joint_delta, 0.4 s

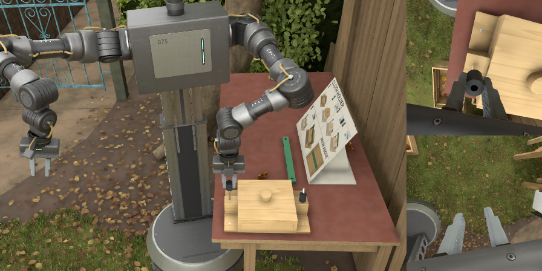R joints 125 62 -134 116 -84 -2 -42, 419 -516 1133, 0 -27 -96, 2 -96 27, 31. L joints 84 12 -116 108 -66 -14 -10, 418 103 942, 0 0 -100, 24 97 0, 23. Torso joints 894. Base. Camera 1477 -125 1968, -80 11 -59, 17 98 -5

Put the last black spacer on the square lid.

R500500500499500500500500 L489498496488506493490477 B500500500
